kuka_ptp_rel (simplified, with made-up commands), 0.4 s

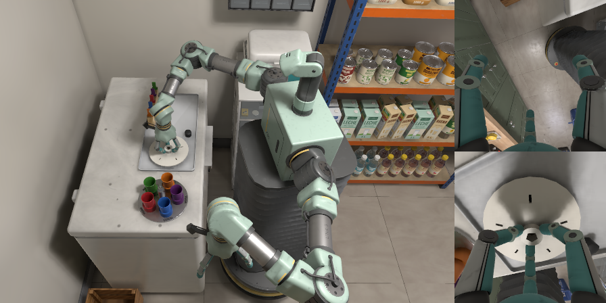R joints 88 48 -107 105 -121 85 5, 474 -258 39, 0 0 -100, -88 -48 0, 32, tips 0 -21 146, 22 13 146, -22 13 146. L joints 121 72 -99 122 -117 129 -85, 359 362 289, 0 0 -100, 0 -100 0, 142, tips 0 82 147, 71 -41 147, -71 -41 147. Torso joints 411. Base. Camera 455 731 1275, -15 -59 -79, -98 21 3

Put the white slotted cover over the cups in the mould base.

R: PTP_REL {A1 5.96, A2 -1.08, A3 1.88, A4 1.92, A5 2.74, A6 6.42, A7 1.41}
R: GRIP(16.9)
R: SET_index({index_x -0.8, index_y -1.1, index_z -0.8})
R: SET_middle({middle_x 1.0, middle_y -0.3, middle_z -0.9})
